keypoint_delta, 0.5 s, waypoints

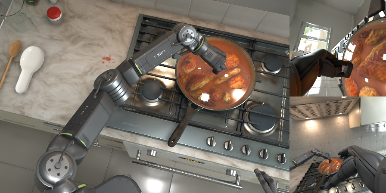R 248 741 4, -50 56 66, 67 -24 71, 81, tips 13 -10 103, 18 89 104, 3 90 105, -11 90 102, -24 88 86. L 274 956 434, 55 81 19, -58 21 79, 0, tips 14 -40 102, 19 -48 104, 6 -43 104, -9 -36 47, -18 -35 43. Camera 1129, 0 95 31, 100 0 0

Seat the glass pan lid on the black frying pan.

R500500499 L499499499481506528521492474t498525502i501480501m499477500r500502505l500501504
